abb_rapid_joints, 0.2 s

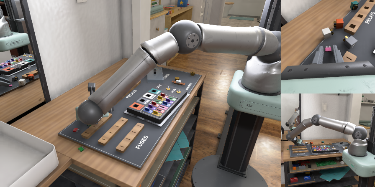R joints 43 74 2 55 -60 76 -52, 403 -572 29, -64 -53 -56, -64 77 0, 26. Torso joints 482. Base. Camera 948 -71 521, -77 -41 -49, -47 88 0
MoveAbsJ [42.8,73.9,2.1,55.3,-60.3,75.7,-51.9], vmax, fine, tool0;
g_MoveTo 25.9;
Set_torso [481.6];
Set_base [0.0,0.0,0.0];

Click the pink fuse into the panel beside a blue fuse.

MoveAbsJ [42.9,74.3,2.0,55.1,-60.3,75.4,-51.8], vmax, fine, tool0;
Set_base [-0.1,0.0,0.0];
